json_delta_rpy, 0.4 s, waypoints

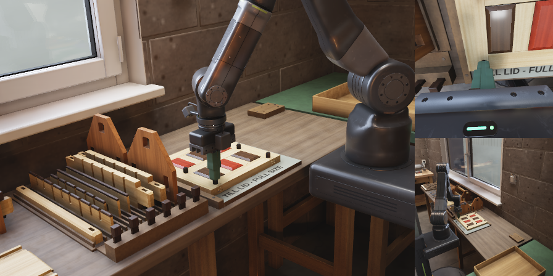R 342 266 857, 0 0 -100, -1 -100 0, 0. Base. Camera -434 1043 1359, 67 -66 -35, -71 -70 -6

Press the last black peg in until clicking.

{"arm": {"position": {"x": 1.5, "y": 0.1, "z": 9.6}, "rotation": {"roll": -0.1, "pitch": 0.1, "yaw": -0.1}}}
